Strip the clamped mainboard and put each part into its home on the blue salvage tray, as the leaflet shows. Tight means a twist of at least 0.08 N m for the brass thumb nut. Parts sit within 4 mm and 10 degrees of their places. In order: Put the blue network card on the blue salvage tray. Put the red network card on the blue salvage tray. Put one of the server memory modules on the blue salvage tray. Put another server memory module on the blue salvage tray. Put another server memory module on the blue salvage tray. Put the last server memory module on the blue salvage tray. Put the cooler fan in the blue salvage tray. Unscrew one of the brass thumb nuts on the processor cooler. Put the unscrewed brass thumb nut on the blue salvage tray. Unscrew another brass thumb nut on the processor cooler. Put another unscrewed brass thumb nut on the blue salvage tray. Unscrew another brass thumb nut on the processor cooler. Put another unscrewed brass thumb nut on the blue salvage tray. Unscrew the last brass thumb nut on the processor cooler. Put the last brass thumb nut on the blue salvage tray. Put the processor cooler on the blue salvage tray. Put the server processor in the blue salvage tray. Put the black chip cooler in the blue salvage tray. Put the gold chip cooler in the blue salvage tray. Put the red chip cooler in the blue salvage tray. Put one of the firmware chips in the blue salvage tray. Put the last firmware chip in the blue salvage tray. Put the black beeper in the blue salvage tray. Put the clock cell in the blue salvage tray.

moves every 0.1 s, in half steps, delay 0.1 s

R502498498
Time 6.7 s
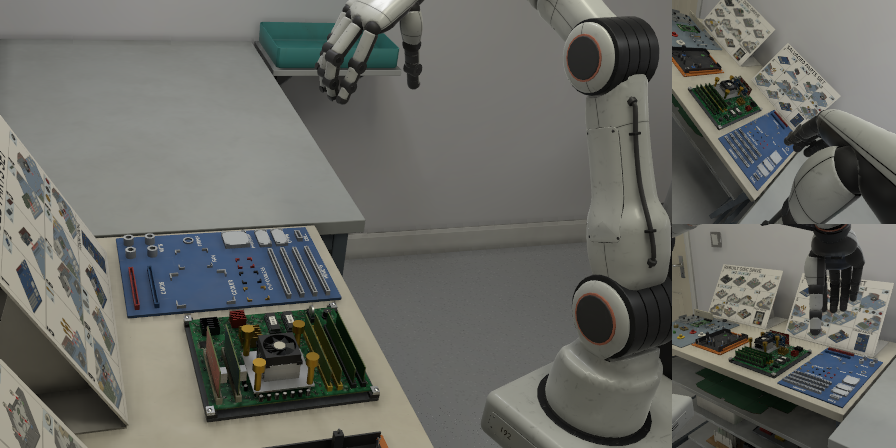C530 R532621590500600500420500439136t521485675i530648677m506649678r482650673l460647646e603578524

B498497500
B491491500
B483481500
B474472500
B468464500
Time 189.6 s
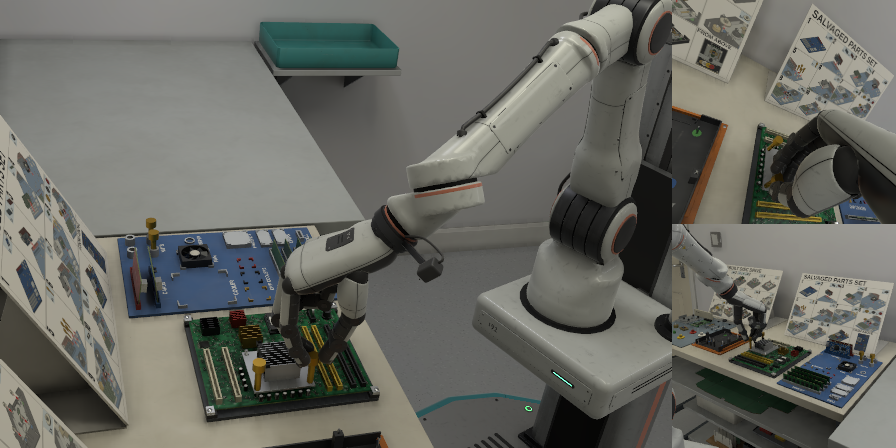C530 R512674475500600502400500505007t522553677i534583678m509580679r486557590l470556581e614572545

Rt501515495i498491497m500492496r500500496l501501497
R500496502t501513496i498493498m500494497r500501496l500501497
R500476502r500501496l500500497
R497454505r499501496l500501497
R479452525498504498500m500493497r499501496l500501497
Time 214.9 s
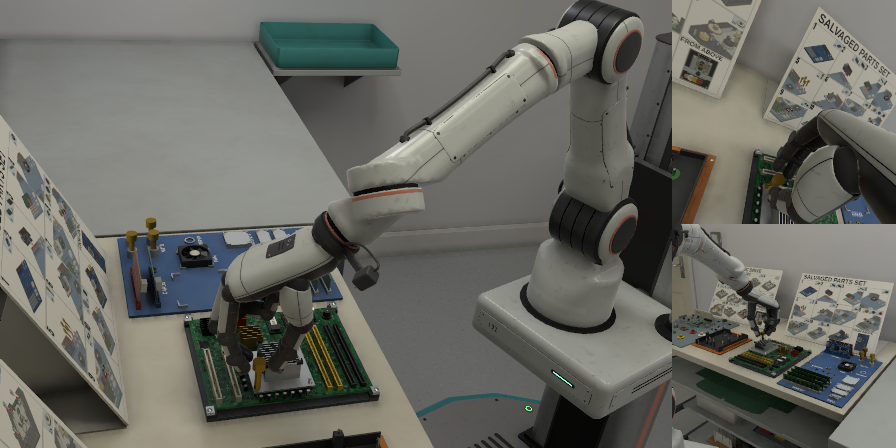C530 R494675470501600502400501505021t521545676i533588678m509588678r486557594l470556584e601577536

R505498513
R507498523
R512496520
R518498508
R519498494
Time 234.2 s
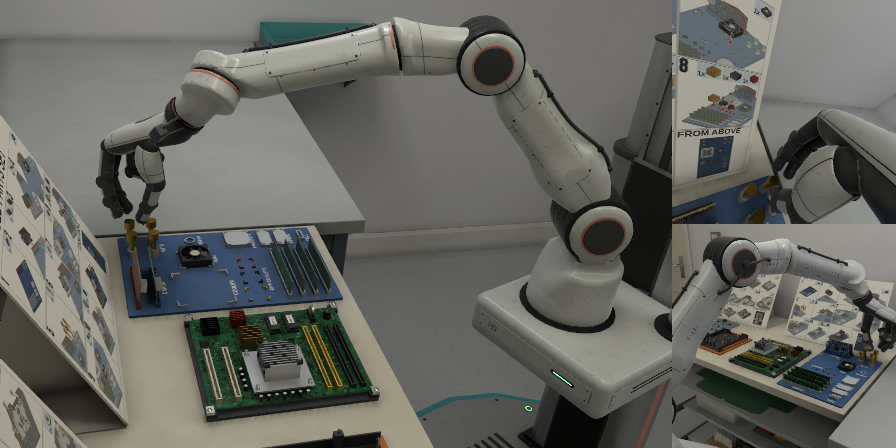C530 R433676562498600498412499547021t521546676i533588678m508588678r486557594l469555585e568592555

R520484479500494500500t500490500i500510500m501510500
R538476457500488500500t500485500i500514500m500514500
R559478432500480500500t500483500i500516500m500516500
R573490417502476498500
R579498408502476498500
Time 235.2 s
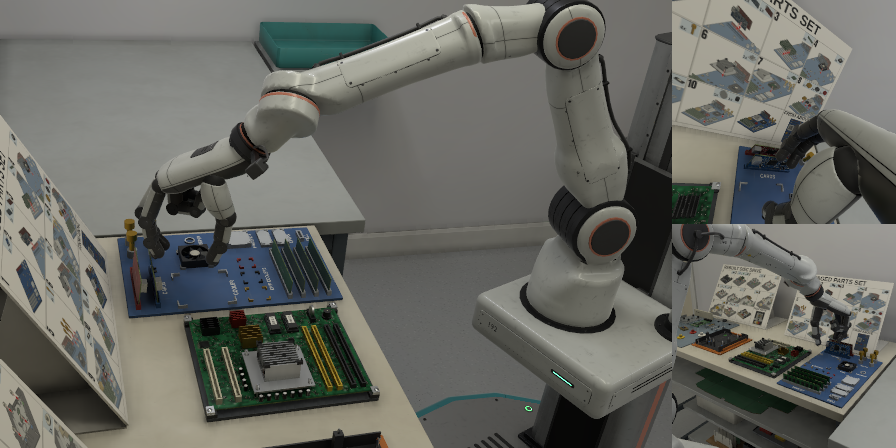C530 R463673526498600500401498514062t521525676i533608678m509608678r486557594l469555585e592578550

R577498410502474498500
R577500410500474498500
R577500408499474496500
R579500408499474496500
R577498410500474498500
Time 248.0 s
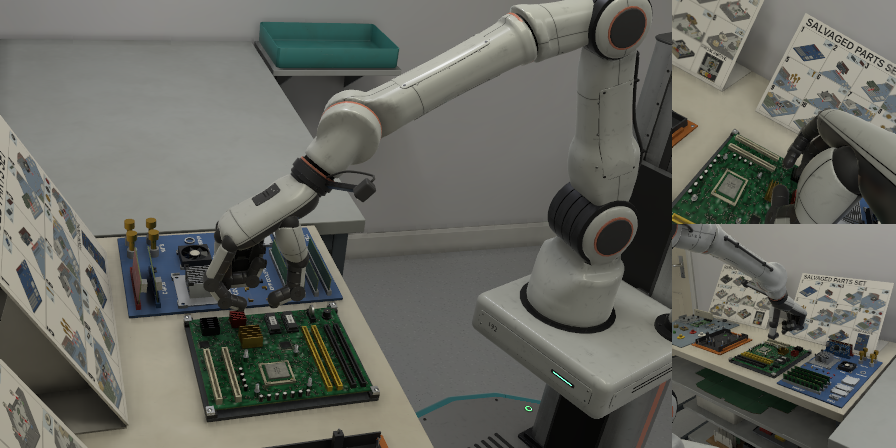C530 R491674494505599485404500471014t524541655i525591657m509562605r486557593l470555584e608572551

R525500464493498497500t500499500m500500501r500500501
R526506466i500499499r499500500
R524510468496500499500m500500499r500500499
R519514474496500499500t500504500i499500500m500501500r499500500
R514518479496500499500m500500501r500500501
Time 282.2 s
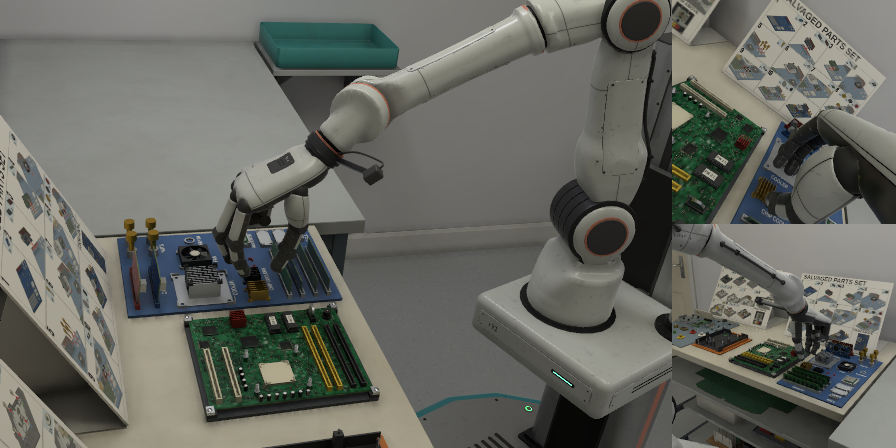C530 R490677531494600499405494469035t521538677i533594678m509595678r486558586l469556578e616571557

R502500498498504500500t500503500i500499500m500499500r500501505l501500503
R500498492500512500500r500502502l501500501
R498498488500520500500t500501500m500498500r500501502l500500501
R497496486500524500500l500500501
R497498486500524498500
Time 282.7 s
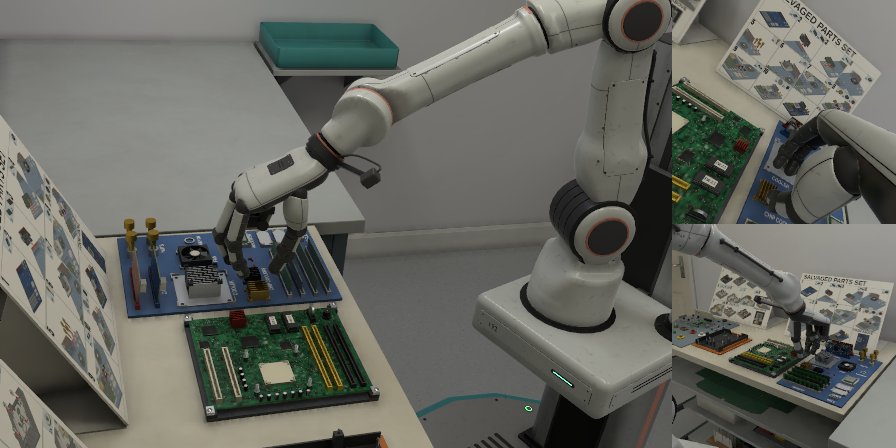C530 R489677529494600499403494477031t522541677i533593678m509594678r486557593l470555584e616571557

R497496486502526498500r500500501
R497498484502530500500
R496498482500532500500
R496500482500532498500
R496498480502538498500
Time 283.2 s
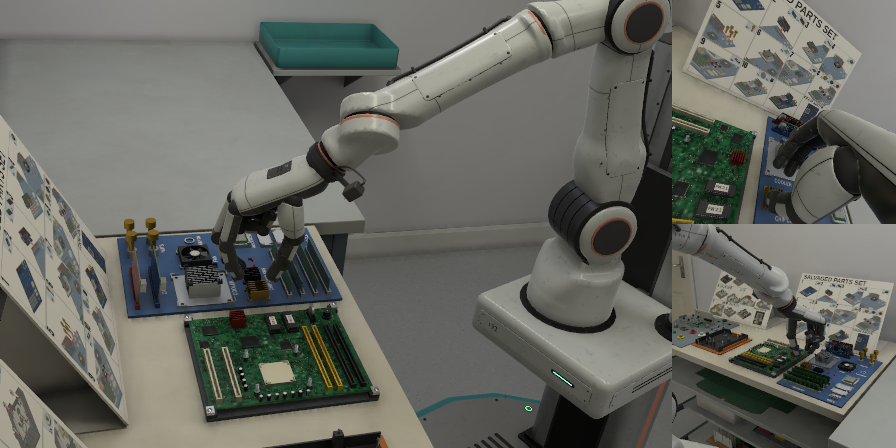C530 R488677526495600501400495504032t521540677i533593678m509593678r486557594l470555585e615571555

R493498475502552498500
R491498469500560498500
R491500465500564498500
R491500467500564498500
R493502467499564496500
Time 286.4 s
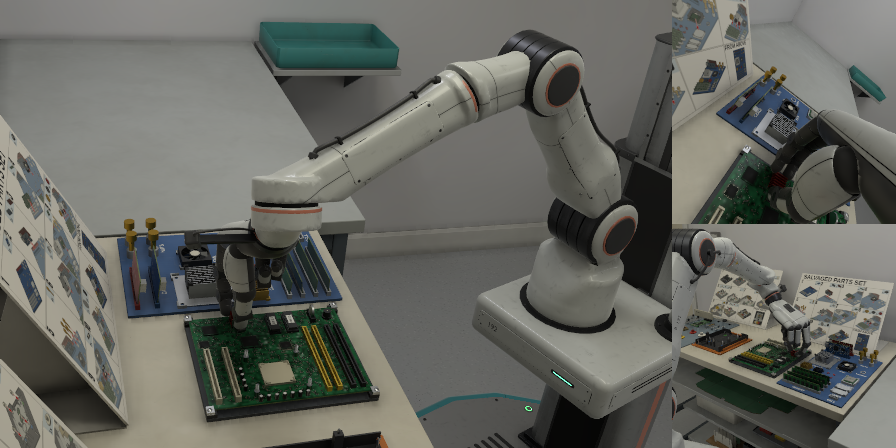C530 R483685508501600500470500595018t521546677i534585678m509585679r486557593l470555585e581588529

Rr500500496
Ri498489496m499487494r500500496l501501496
Rt503528490i498487495m499485493r500500496
R502498502500502500500t503531489i497486495m499484493r500501496l501501497
Rt504534487i497485495m499482492r500501496l500501497
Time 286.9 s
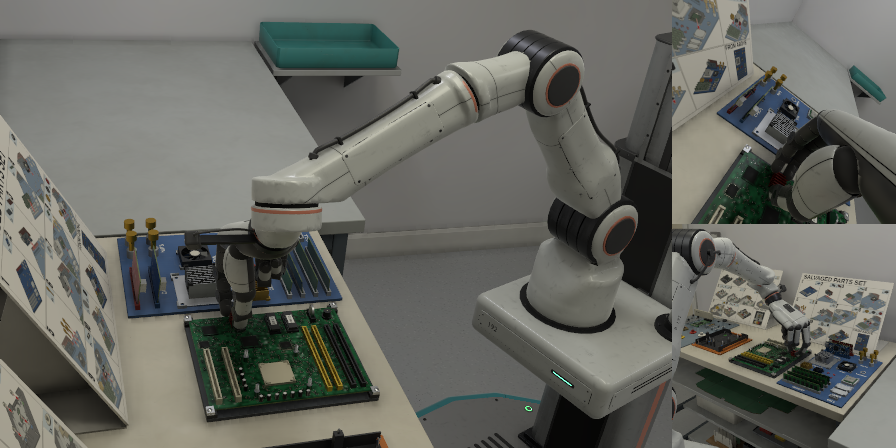C530 R483685508501600500470500595016t521548677i534584678m509585678r486557587l470557578e581588529

Rr499501496l500500497
Rr499501496l500501497
Rr499501497l500501497
hold
R502494502r500502498l500501498
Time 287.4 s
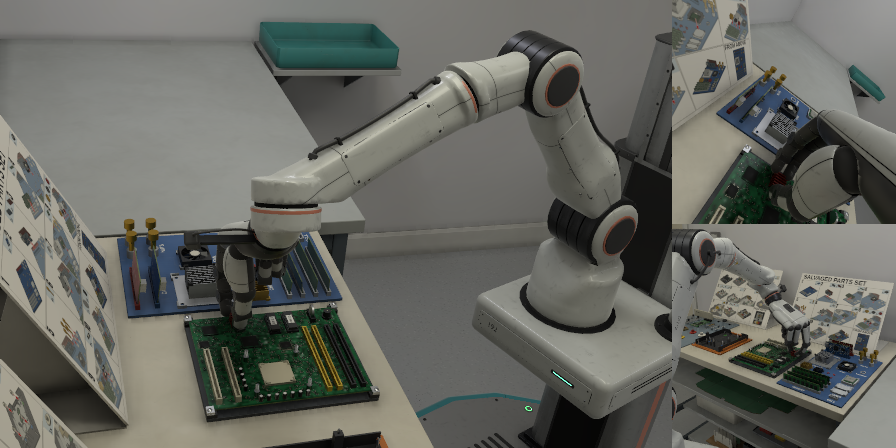C530 R483685507501600501470500596015t521548677i534584678m509585678r486559581l469559574e581589529

R500486502
R500476502
R502466502
R502476502t502527490i497487495m500486494r499502499
R500488502t501524492i498488496m500488495
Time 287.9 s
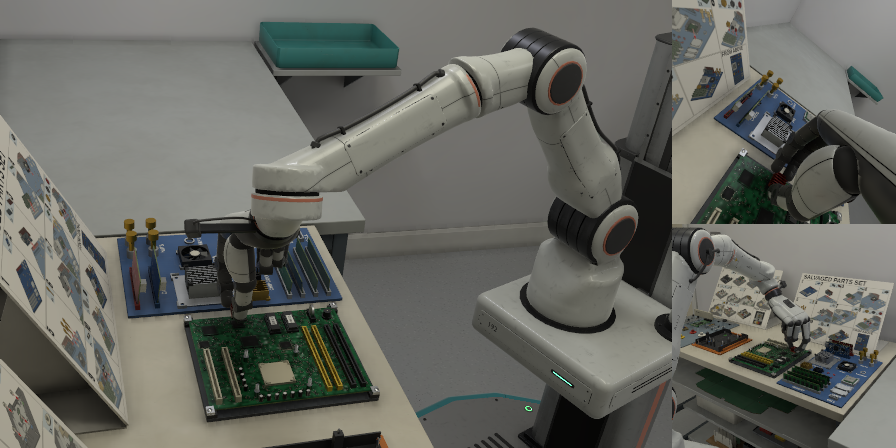C530 R483680508501600500471500596015t522548677i534585678m509584678r486560580l469560572e582588530

R500496502
hold
hold
R501484524t501520494i498490497m499489496
R499470555t500517495i498491497m499491496
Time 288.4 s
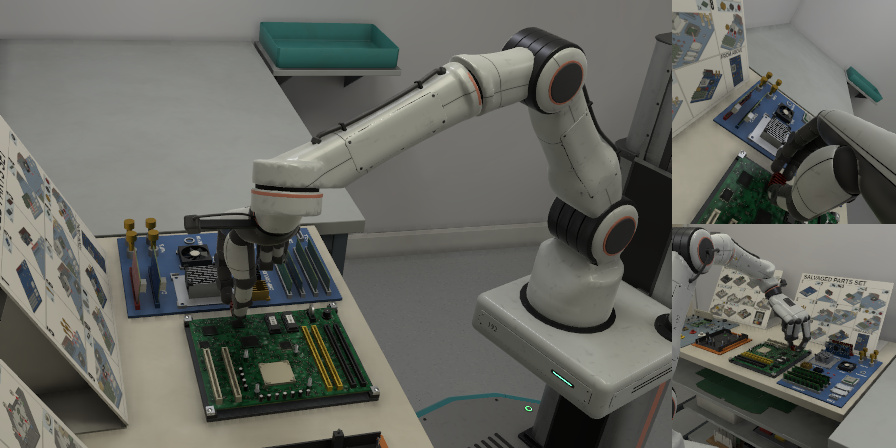C530 R483679508501600501471500596016t522548677i534585678m509585679r485562579l469560572e582588530

R498474588t500516495i498492497
R498490607t500517495
R498498615
R498500617
R499508613
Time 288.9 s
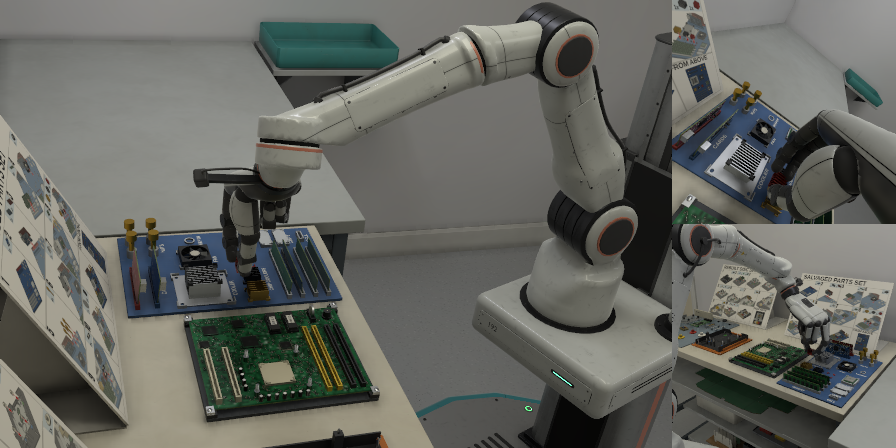C530 R483675534501600500471501596016t522547677i534585678m509585679r485562579l469560572e587581541

R501518602t500516495m500492497
R500536569
R502550536t500515496i499493498
R501538512
hold
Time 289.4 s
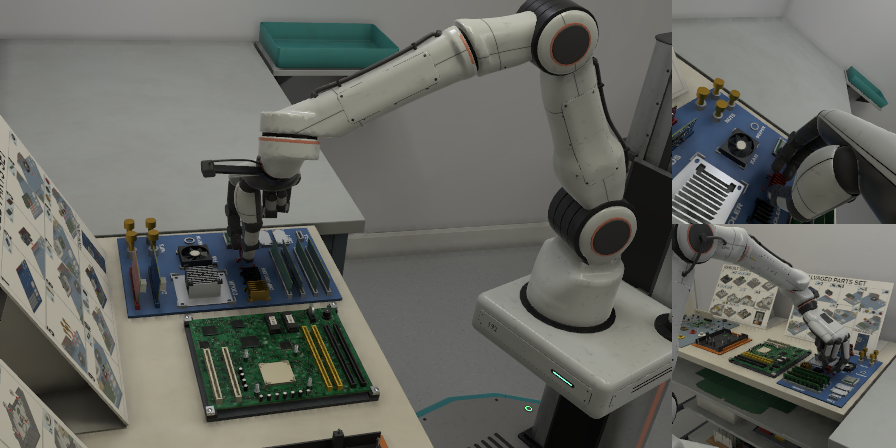C530 R483684553502600500470501596017t522547677i534585678m509585679r485562579l469560572e589579548

R502498500
Rt499511497i499495499m499494498
hold
R504504501500496498500
R506510501501492494500m500494497
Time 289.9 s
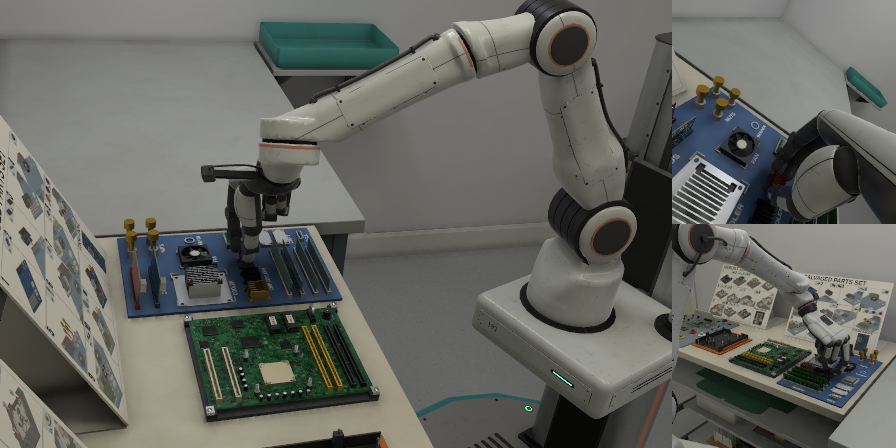C530 R483685553501600500470500595017t522547677i534586678m509585679r485562579l469560572e588579547

R504512501501492496500
R502510502
hold
R502504502t500512497i499494498m500494498
Rt500514496
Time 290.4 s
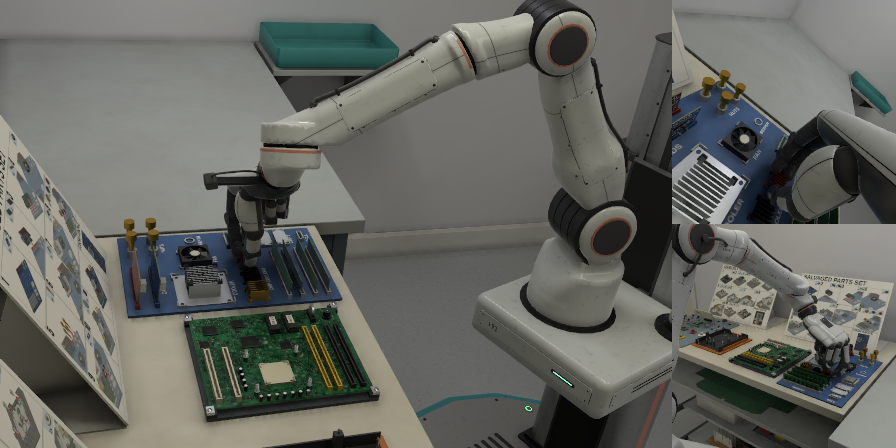C530 R483687553504600501466500594017t522547677i534585678m509585678r485562579l469560572e588580548

Rt500515496i498493498m500493498
R504502501
R504496501498504500500
R506490501496506501500
R504490501t500513496
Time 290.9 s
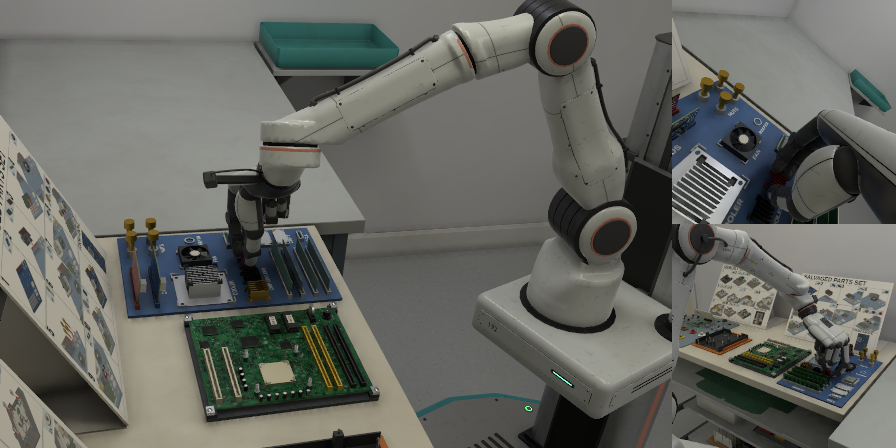C530 R483686553504600500468501595017t522547677i533585678m509585679r485562579l469560572e588580548

Rt499511497i499494498m500494497
hold
hold
R502504500502500500500t500511497m499494498
R502510500504500501500
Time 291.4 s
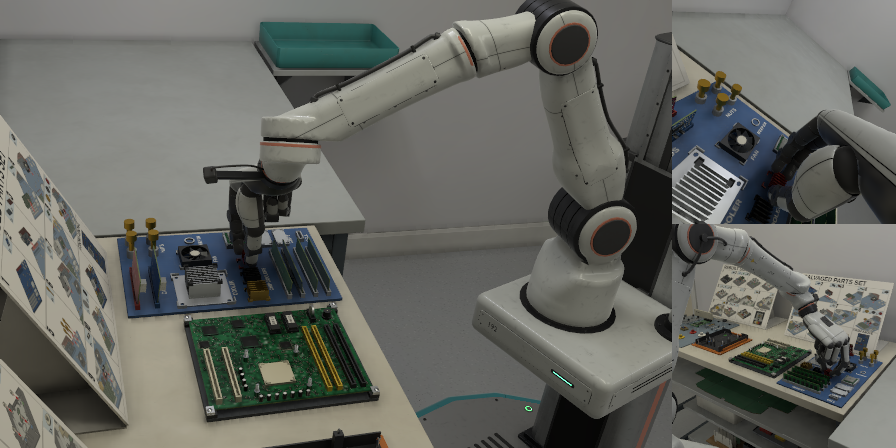C530 R484685553503600499469502595017t521547677i533585678m510585679r485562579l469560572e589579548

R500510500
R502504500
Rt500512497
Rt500514496i499494498m500493497
R502502500t501515496i499493498
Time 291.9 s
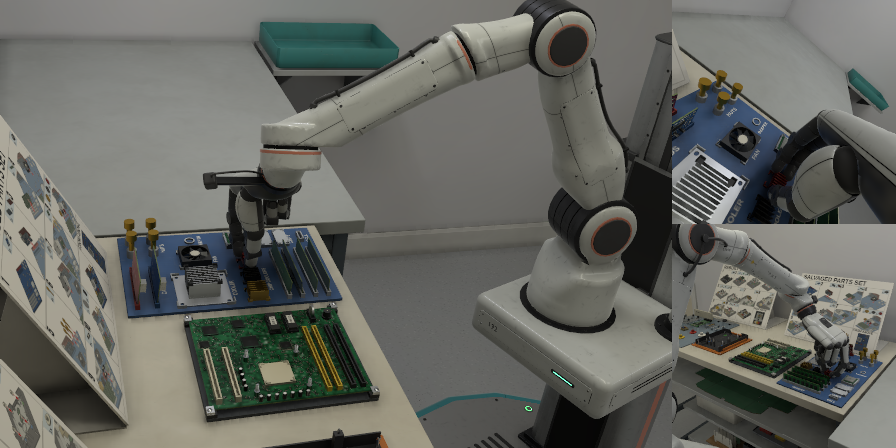C530 R483687553503600501469500595017t521547677i533585678m509585679r485562579l469560572e588580547

R502494502498500500500
R502488502498502500500
R502488502t500513497i499494498m500494498
Rt500511497i499495498
hold
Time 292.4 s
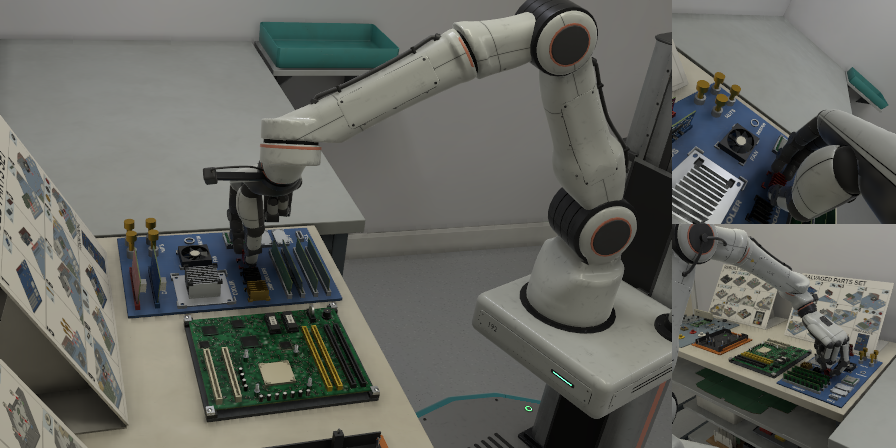C530 R484685553503600500469500595017t522547677i534585678m509585679r485562579l469560572e589579548

hold
R500504500
R500508500
R502508500
R502506502500498500500
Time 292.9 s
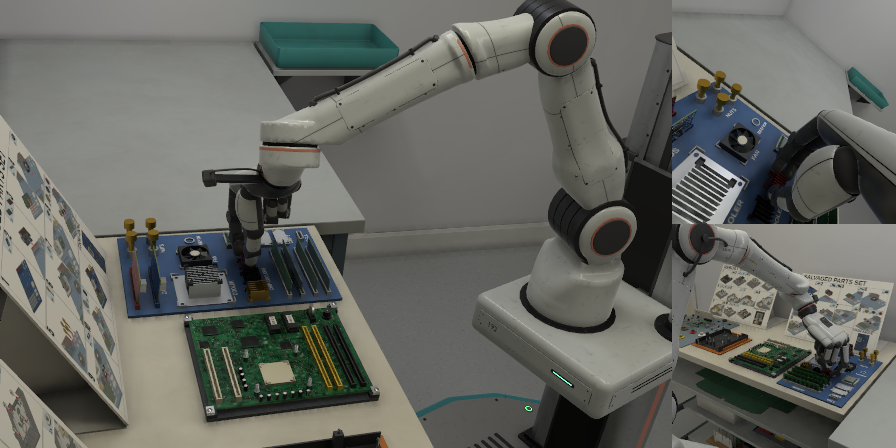C530 R483686553503600500470500595017t522547677i533585678m509585679r485562579l469560572e588580547

R502504502
Rt500512496i499494498
Rt500513496i499493498m499493497
Rt500515496
hold
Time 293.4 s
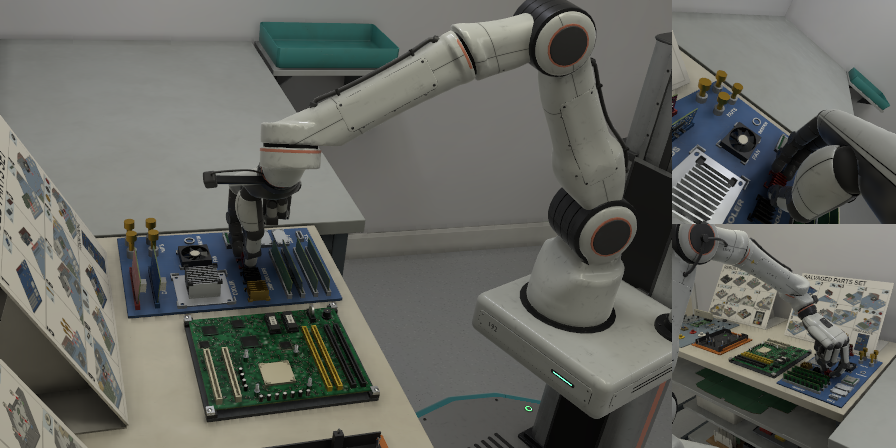C530 R483687553503600500469500595017t522547677i534585678m509585678r485562579l469560572e588580547

R502496502498500498500
R504488501
R502488502498500498500t500513496i499494498
Rt500511497i499495498m500495498
hold
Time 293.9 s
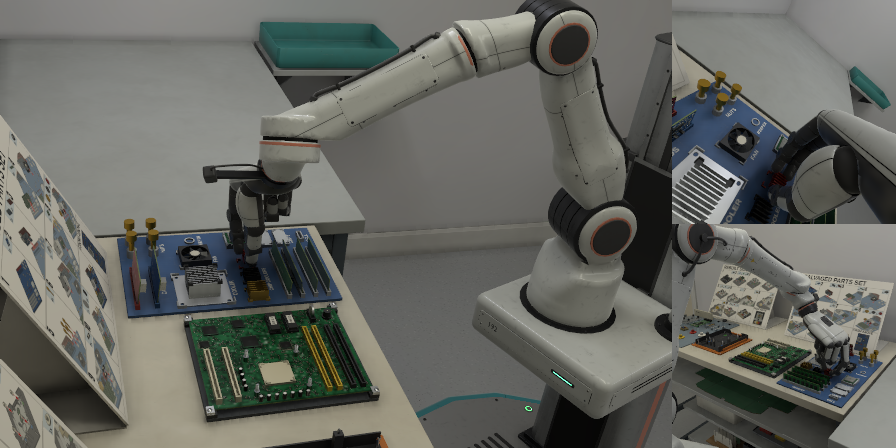C530 R484685553504600499469502595017t522547677i534585678m509585678r485562579l469560572e589579548

R502498500
hold
R502502500
R502508500500498500500
R502510500
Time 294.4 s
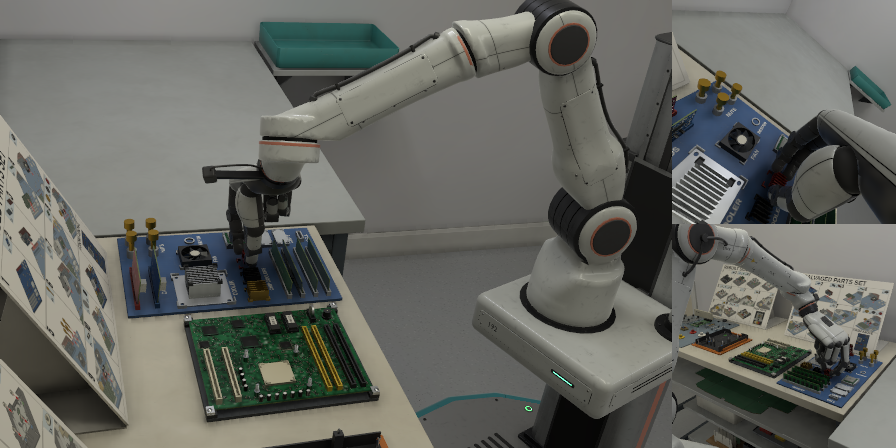C530 R484686553504600499469502595017t522547677i534585678m509585679r485562579l469560572e588579548

R502506502
R504504501
Rt500513497i499494499m500493498
Rt500514496i499493498
Rm500492497
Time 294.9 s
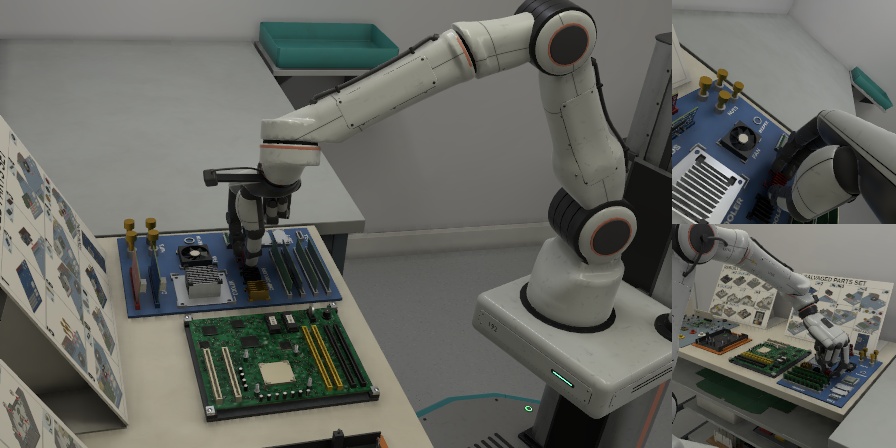C530 R484687553504600499468502595017t522547677i534586678m509585679r485562579l469560572e588579548

hold
R504496499500502498500
R504490499
R502490500t500512496i499494498m499493497
R502492502t500511497i499495499m499494498
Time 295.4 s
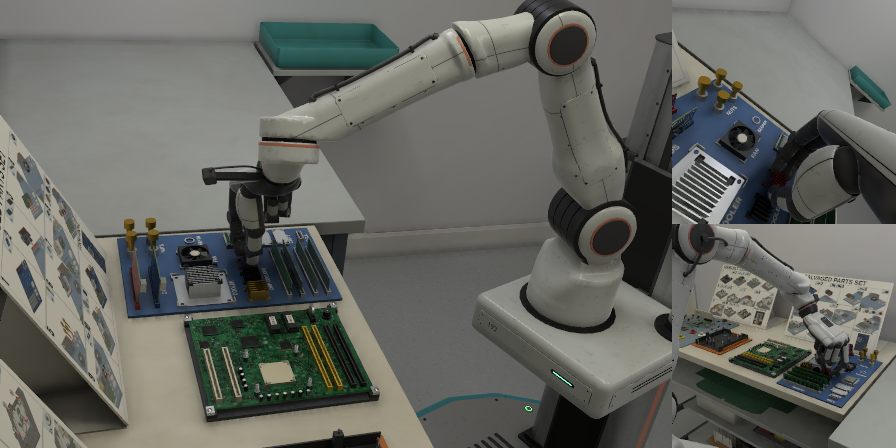C530 R484686553505600499469503595017t522547677i534585678m510585679r485562579l469560572e588580548

R502496502
hold
R500500500
R496502499502498502500
R491506498505498505500
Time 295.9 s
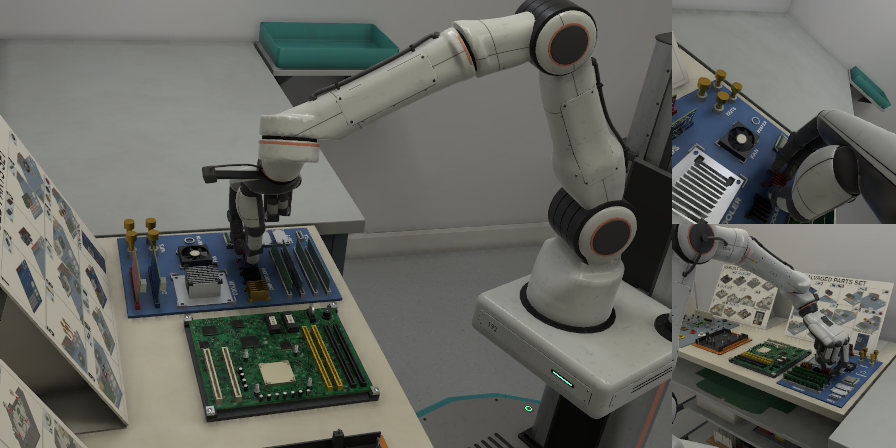C530 R484685553505600499468503595017t522547677i534585678m509585679r485562579l469560572e588579548

R494508499
R498508500
R502506502
hold
hold
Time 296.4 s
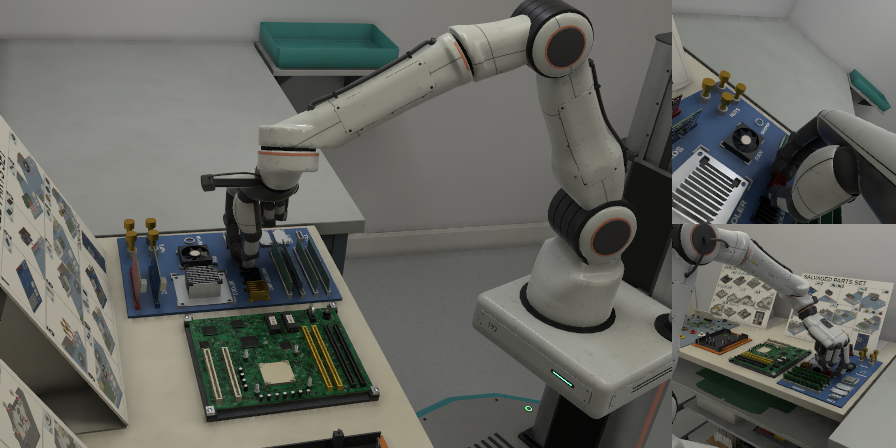C530 R482687553503600501468500595017t522547677i534585678m509585679r485562579l469560572e587580547

hold
Rt500509498m500495498
Rt500504499i500498499m500498499
Rt500499500i500501500m500501500
hold
Rt500498500i500502500m500502500
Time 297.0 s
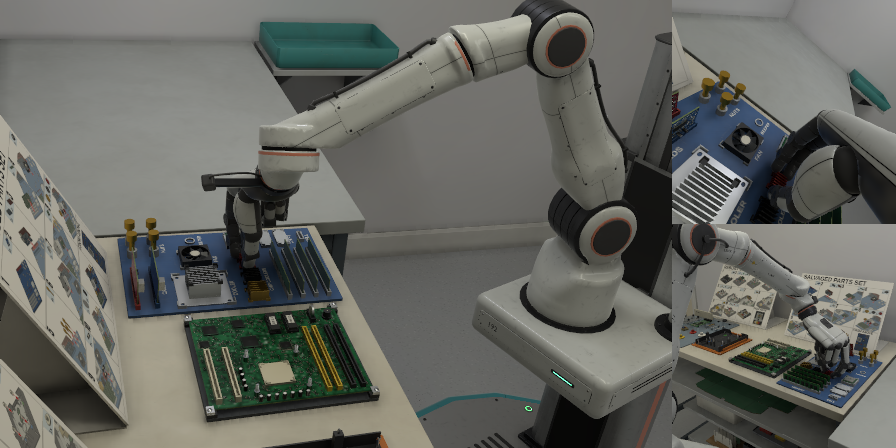C530 R483687553503600501468500595018t522546677i534586678m509586679r485562579l469560572e587580547

Rt500497500i500502500m500502500
Rt500494500i500505500m500505500r500500501l500500501
Rm500504499r500499502l500500504
Rt500493500i500502500m500502499r500497508l501497507
Rr500498505l502496508
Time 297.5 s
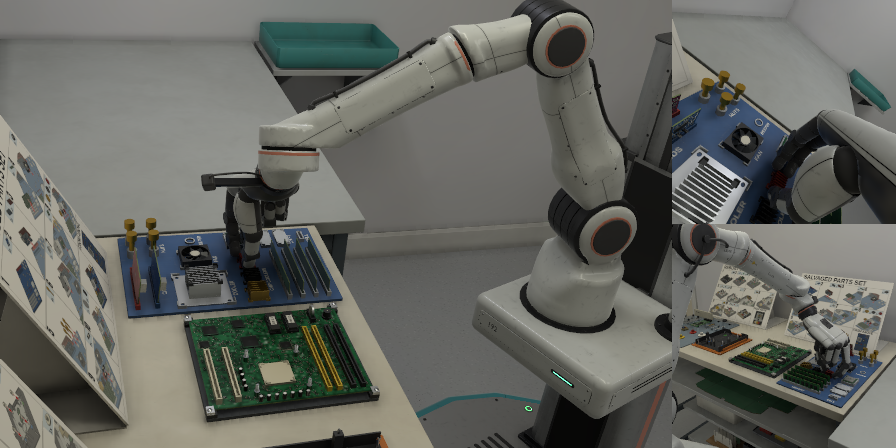C530 R483687553503600501468500595024t522545676i534591678m509591679r485561580l468560573e587580547

Rt499493501r500498508l501497506
Rr500498507l500500502
Rt499492502r500499506l501500503
hold
Rt499492502r500500502l501500502
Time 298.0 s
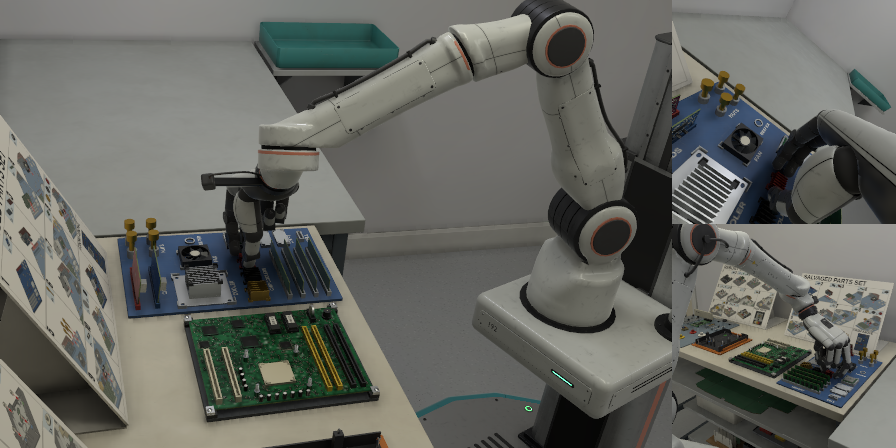C530 R482687553503600501468500595026t522544676i534591678m509591678r486557592l469556582e587580547

Rt499491502l500499502
R502496498
R504476497
R504460497t499491501l501500500
R502466498
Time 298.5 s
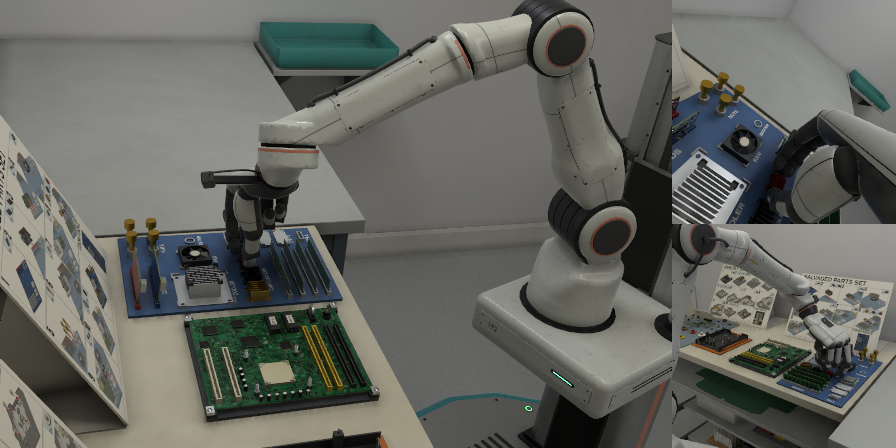C530 R482685553503600501468500595029t522541677i534591678m509591678r486557594l469555585e588580548

Rt500503500
Rt501507499
hold
hold
hold
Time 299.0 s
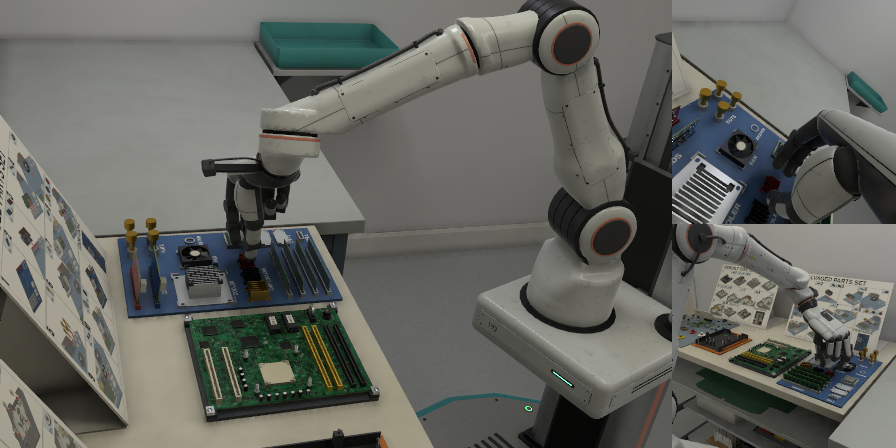C530 R482681553503600501468500595029t521541677i534591678m509591678r486557594l470555585e589579548

R502486500
R502476500
R502480502
hold
hold
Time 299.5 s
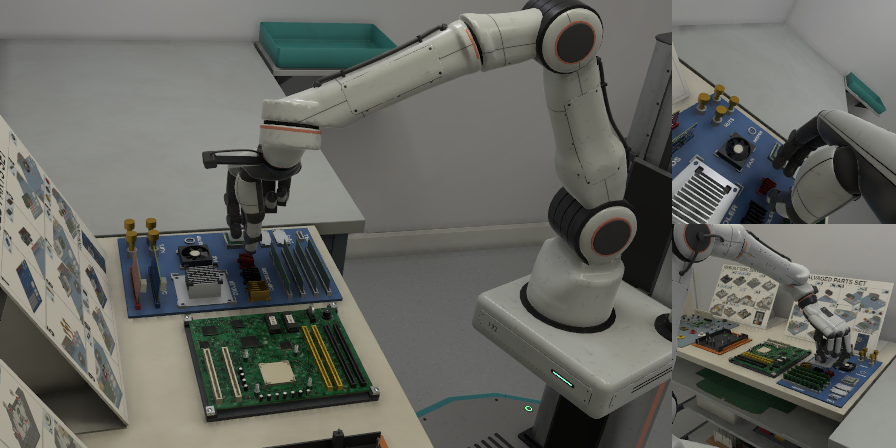C530 R483678553503600501468500595028t522542677i534591678m509591678r486557594l470555585e590578548

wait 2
Rt499494501i499508502m499495496
Rt499477503i496527504m498478479
Rt500458502i493544501m499471454
Rt501457499i494545496m500481444
Rt501465495i492530494m502493452
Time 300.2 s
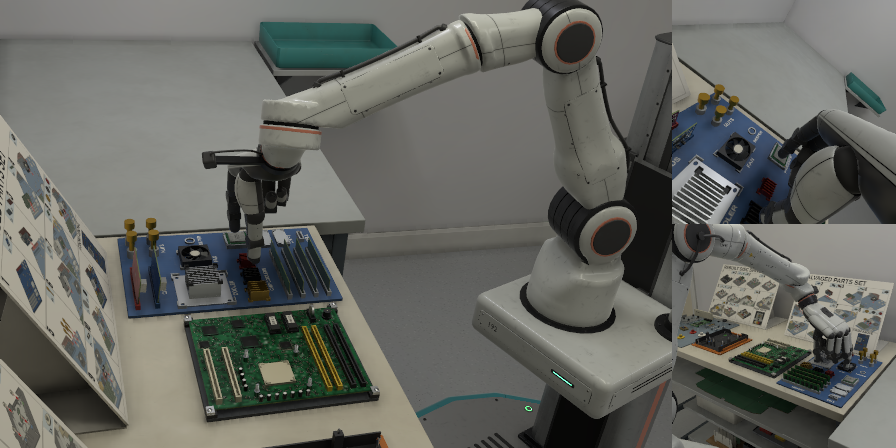C530 R483678553503600501468500595064t521511680i529627682m507564643r486557594l470555585e590578548

Ri494514496m501501476
Rm501499489
hold
Rt500499500
R502498498500498500500t500509502i500497501
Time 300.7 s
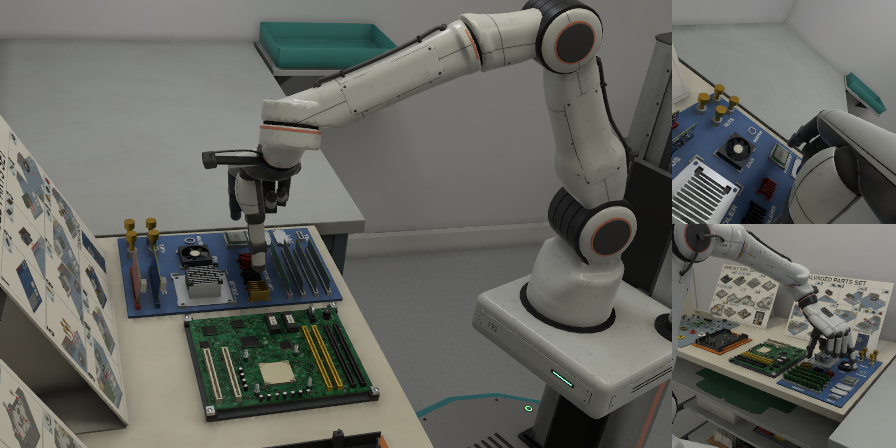C530 R483678553503600501468500595099t522485675i522648676m509562606r486557594l470555585e590578548

R506498489498488502500t500515502i500492502
R508500480496480503500t500516501i500489501
R511498475496476503500t500511500i500489501
R511498475496474503500t500510500i500489500
R511498475495474503500t499513500i499488500
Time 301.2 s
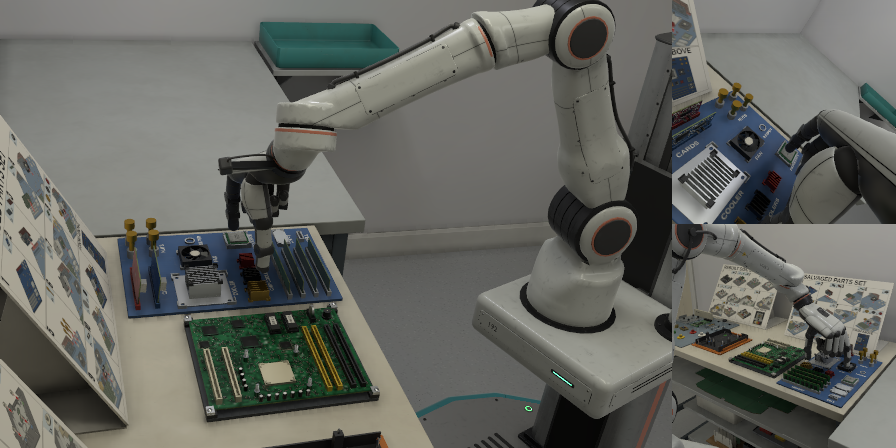C530 R484678548501600500454501589074t522503677i522635678m509562605r486557594l470555585e594577549

R511498475495476503500t499513500i499489500
R511496475495476503500t500511500i500489500
R512498477495476503500t501508498i500489500
R510498478494474501500t500508492i500489496
R509498476494474501500t500509485i500488488
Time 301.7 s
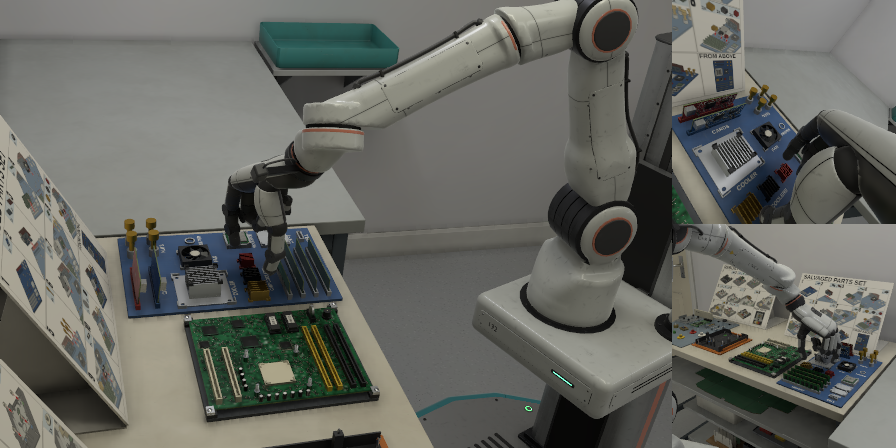C530 R486679541500600495434503575047t522520676i521616678m509562605r486557594l470555585e603574551

R510498478494476501500i502488480
R512498477494476501500i502489483
R512498477494476501500t502506491i502490490
R509498476494476501500t502511493i501490498
R509498476494474501500t502512494i501489500
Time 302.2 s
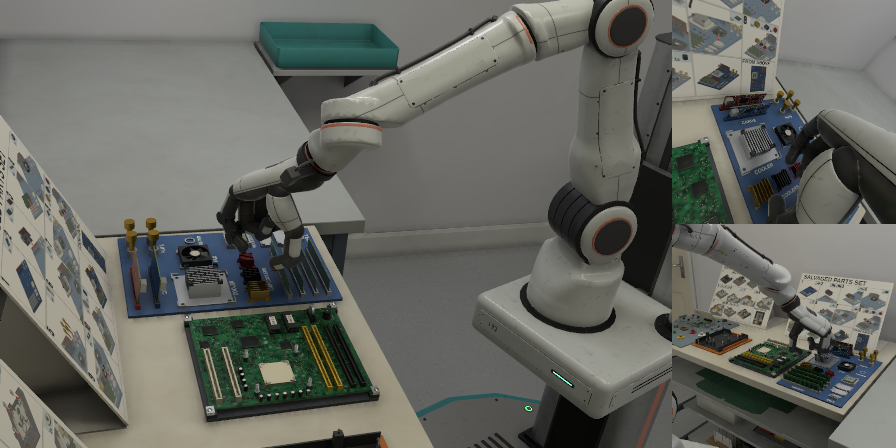C530 R489679534501600491418506557027t523531658i524597656m509561605r486557594l470555585e608572553

R507498476494476499500i501489500
R510498478494476499500i501494500
R509498476494476499500t500504500i500496500
R509498476494474499500t500508500
R509498476494474499500t500498500i500498499m500501499r500500499l500500499
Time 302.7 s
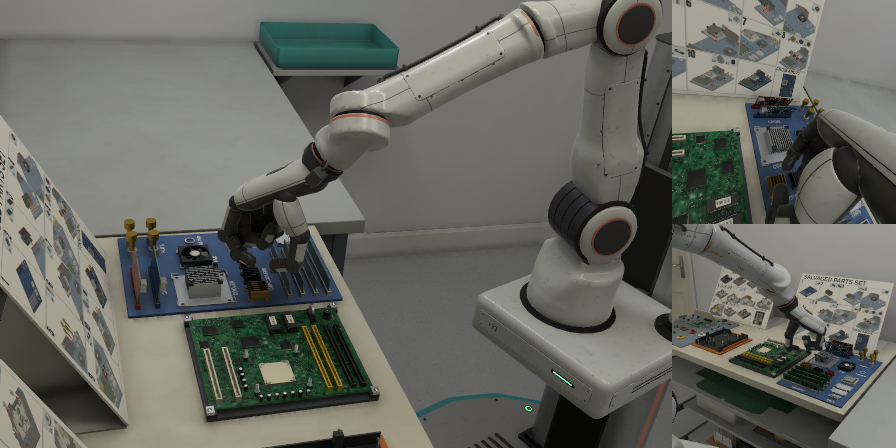C530 R491679527504599487407509536010t524543655i525586657m509561605r486557594l470555585e612571554

R510500478494476499500t500499500i500499500m500501500r501500500l500501500
R510498478494476499500t500503500r501500500
R507498476494476499500t500502500i500499500r500500499l501500500
R507498474494476499500t500503500i500500499r499500500
R509500474495476497500i500499499
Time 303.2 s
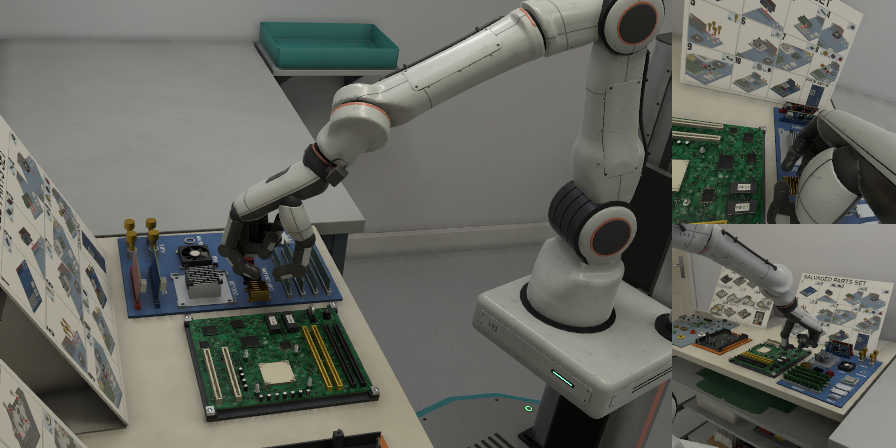C530 R493679520508598484401511513006t524546655i525585657m509562605r486557593l470556584e613571555

R509500476495474497500m500500499r500500499l500500499
R509498476493474497500m500500501r500500501l500500501
R509500476493476497500m500500499r500500499l500500499
R509502474495476497500t500501500
R507506476495476497500r500501498
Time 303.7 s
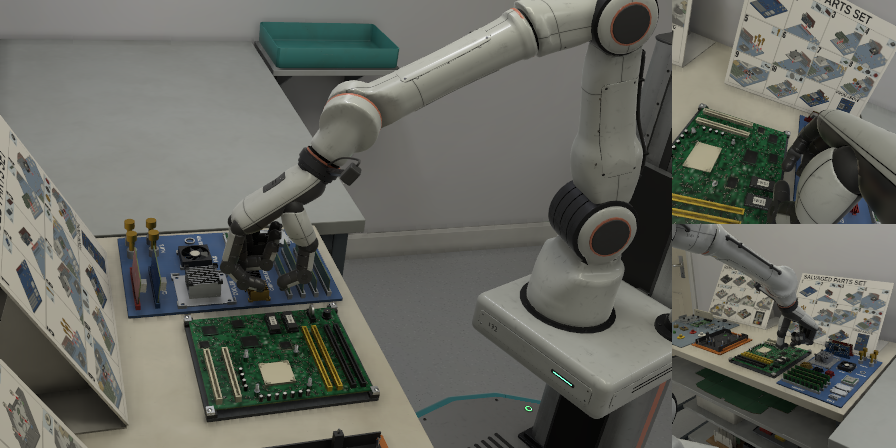C530 R495679513515597483401513489005t524547655i525584656m509562604r486557593l470556584e611571555

R506516478495480497500t500502500m499500502r500500501l500500501
R507526484495484497500
R506530491
R504526497498496498500
R502516500
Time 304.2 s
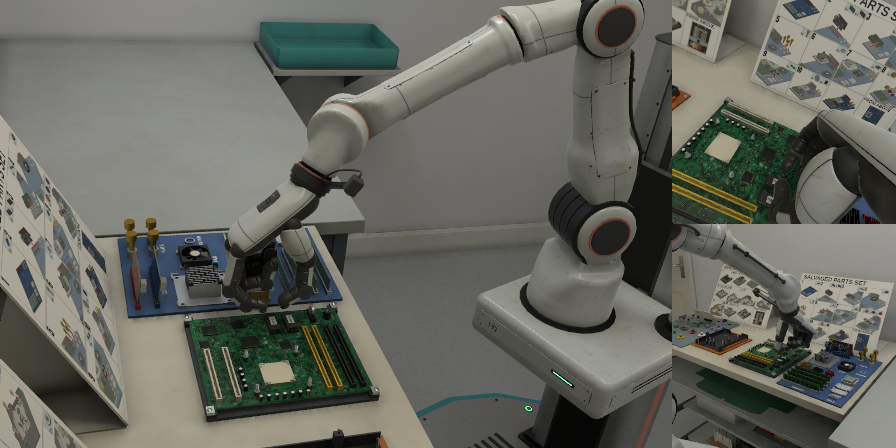C530 R497684508519597483405515474003t524548655i525584656m509562605r486557594l469555584e605573553

hold
Rl501500500
Ri501500500
R502500500
R502510500
R502520502
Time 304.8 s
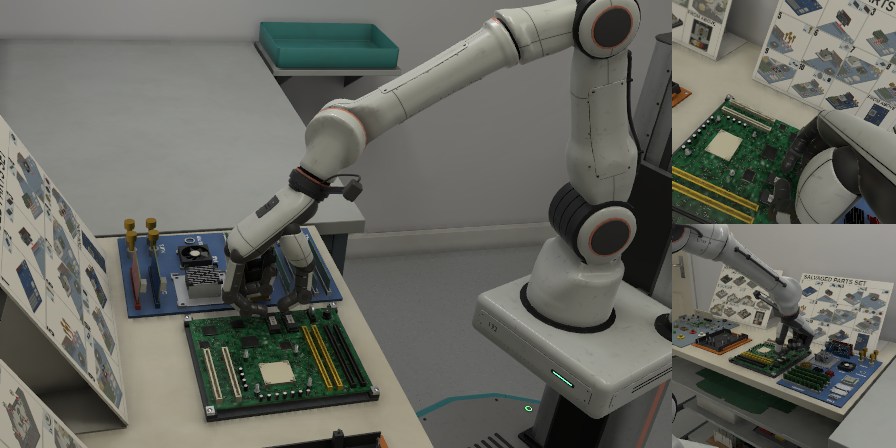C530 R497686508520596483405515473003t524549655i526584656m508562606r486557594l470556585e604573553

R500522502
R500516500i499500500
R500508500
hold
hold
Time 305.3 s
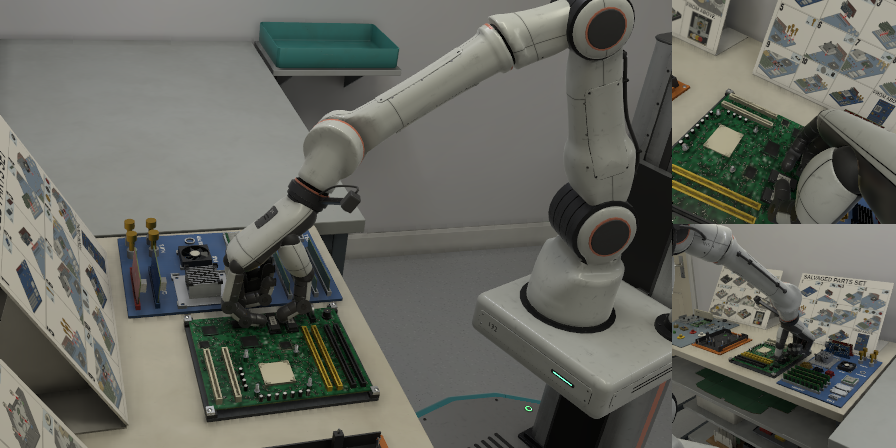C530 R497690508520596483405515473003t524549654i526584656m508562606r486557594l470556585e602574553

Rt500505500i500495500
hold
Ri501495500
Rt500499500i501495500
Rt501502499i501498499
Rt501508496i501493496m500500497r500501497l500500497
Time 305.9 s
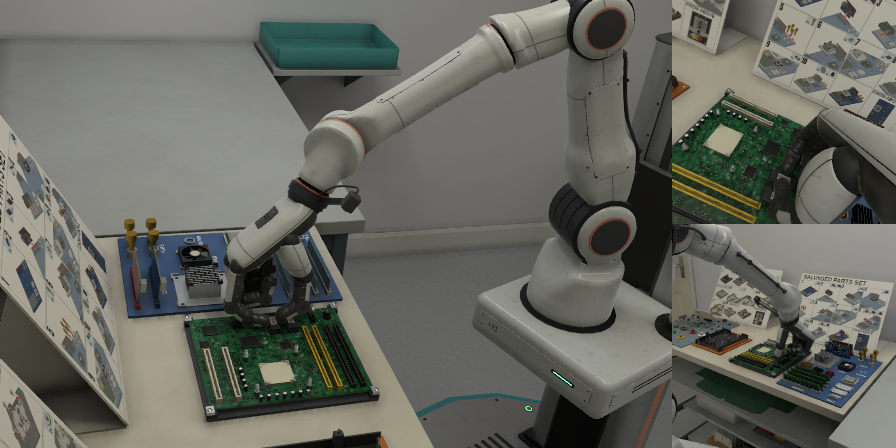C530 R497690508520596483405515473000t524550655i526580657m508562606r486557594l470556585e602574553

Rt502514493i502489493m501499495r500500496l501500496
Rt502516492i502487492r500500496
Ri502486492m500500495r500500496l501501496
Rm500500495r500500496
Rr500501496l501501497
